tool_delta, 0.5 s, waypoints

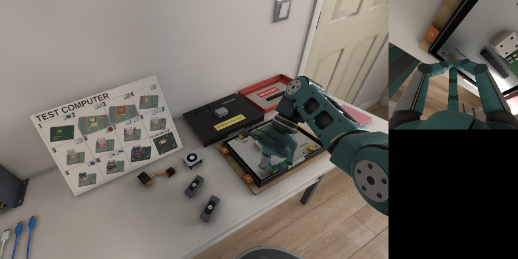R 175 504 353, 0 100 0, 79 0 61, 5, tips 0 -11 152, 9 5 152, -9 5 152. Base. Camera 559, -9 67 74, 99 13 0

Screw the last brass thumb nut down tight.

R500500512499499564502t500500500i501500500m498501500 B500500500
